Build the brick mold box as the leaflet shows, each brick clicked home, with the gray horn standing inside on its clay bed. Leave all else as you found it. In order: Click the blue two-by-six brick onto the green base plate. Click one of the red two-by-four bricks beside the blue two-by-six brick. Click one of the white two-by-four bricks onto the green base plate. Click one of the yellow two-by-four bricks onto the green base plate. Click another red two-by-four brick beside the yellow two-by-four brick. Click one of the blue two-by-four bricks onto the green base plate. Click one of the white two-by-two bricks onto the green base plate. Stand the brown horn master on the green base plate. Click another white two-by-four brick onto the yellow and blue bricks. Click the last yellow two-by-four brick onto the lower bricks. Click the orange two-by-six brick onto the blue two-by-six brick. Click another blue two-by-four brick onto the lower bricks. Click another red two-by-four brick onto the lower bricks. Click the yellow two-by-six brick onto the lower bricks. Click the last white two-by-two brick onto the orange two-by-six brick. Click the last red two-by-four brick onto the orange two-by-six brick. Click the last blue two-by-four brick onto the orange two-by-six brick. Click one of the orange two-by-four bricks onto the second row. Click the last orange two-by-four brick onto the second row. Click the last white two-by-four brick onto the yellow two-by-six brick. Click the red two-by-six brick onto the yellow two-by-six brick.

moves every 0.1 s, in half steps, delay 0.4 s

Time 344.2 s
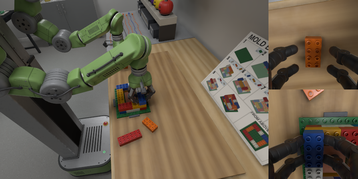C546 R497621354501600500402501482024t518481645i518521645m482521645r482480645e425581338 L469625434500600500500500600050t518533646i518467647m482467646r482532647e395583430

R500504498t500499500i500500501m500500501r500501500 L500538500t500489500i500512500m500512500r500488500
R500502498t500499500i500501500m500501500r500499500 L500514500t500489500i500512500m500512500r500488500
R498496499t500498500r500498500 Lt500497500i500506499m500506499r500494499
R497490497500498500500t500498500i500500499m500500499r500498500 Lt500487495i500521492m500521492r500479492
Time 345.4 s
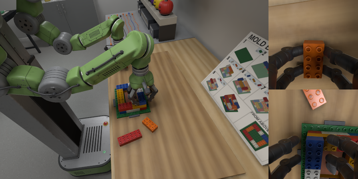C546 R498618350500600500403500474043t518471646i518530646m482529646r482471646e426577336 L469632434500600500499500600025t518520645i518480645m482480645r482520645e394586430

R506532468500480500500 L520460398500492500500
R502530483500490498500 L522462389498492500500
R499520494 L523462385498490500500
R500506498 L523462385498490500500
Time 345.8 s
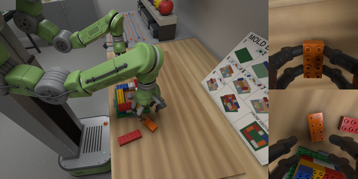C546 R503619331500600500419500442050t518468646i518533646m482533646r482468646e428575332 L470624428500600500497500600025t519520645i518479645m482479645r482520645e396583430

L521476392498492499500
L518488405498492499500
L515496426498494500500
L511500446498496500500
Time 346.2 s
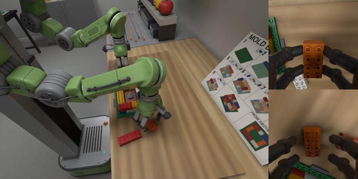C546 R504625326500600500425500434050t518468646i518533646m482533646r482468646e428577330 L474617408500600501492499600025t519520645i518479645m482479645r482520645e405578426

L506504466498496499500
L502506483
L499504494
hold
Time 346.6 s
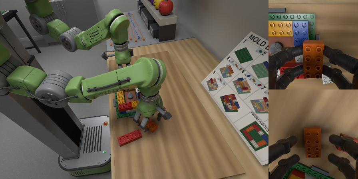C546 R504625326500600500425500434050t518468646i518533646m482533646r482468646e428577330 L479613385499600501485499599025t519520645i518479645m482479645r482520645e415576418

L499500502
hold
hold
hold
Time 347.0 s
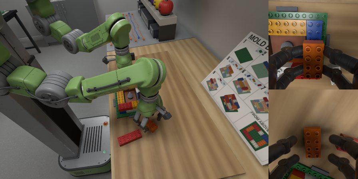C546 R504625326500600500425500434050t518468646i518533646m482533646r482468646e428577330 L480614380500600500483500599025t519520645i518479645m482479645r482520645e417578415

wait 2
L497514503
L497530503500500502500e499514502
L499532502e497510503
L500524502e497504503
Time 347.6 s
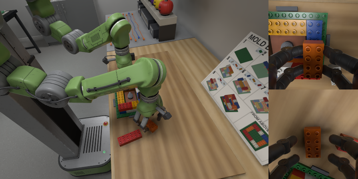C546 R504625326500600500425500434050t518468646i518533646m482533646r482468646e428577330 L480614380500600500484500599025t519520645i518479645m482479645r482520645e417578415

L499514502e497504503
L499510502e497504503
L497516503e497506503
L497524503
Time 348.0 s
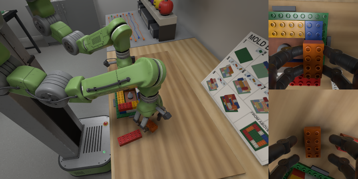C546 R504625326500600500425500434050t518468646i518533646m482533646r482468646e428577330 L480618380499600500484499599025t519520645i518479645m482479645r482520645e417580416

L497532503
L495538503
L495536503
hold
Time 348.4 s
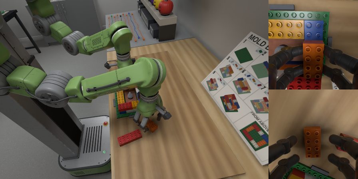C546 R504625326500600500425501434050t518468646i518533646m482533646r482468646e428577330 L480621380499600500484500599024t519520645i518479645m482480645r482520645e416580416

hold
R502526501t500502500i500498500m500497500r500503500 L497520503t500476489i500535482m500535482r500465482
R502548501t500508500i500492500m500492500r500508500 L499506502t500492497i500513496m500513496r500487496
R502538501t500511500i500489500m500488500r500512500 L498504500t500501500i500500501m500500501r500500501
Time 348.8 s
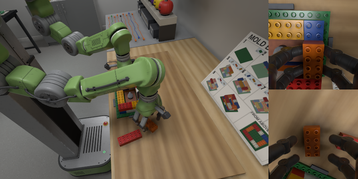C546 R504625326501600500425501434050t518468646i518533646m482533646r482468646e429577330 L480622380501600500484501599024t519520644i518480645m482480645r482520645e416581416

R502512501500500500500t500511500i500489500m500488500r500512500 L498502500t500501500i500499500m500499500r500501500
R499498502t500501500i500499500m500499500r500501500 L497496503t500501500i500498500m500498500
Rt500509497i500486496m500485495r500515495 L497488503t500501500i500498500m500498500r500500499
Rt500522490i500468485m500467484r500532484 L498474500t500506500i500494500m500494500r500506500
